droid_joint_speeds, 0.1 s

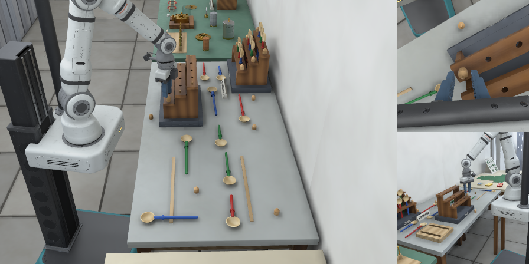R joints -39 8 129 0 43 50, 350 233 1009, 0 0 -100, 21 98 0, 29. Torso joints 517. Base. Camera 722 -1274 1969, -12 79 -60, 99 16 0

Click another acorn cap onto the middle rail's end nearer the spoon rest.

[-0.40, -0.19, 0.31, 0.00, -0.12, -0.08, 0.74, -0.001, 0.000, 0.000, 0.00]
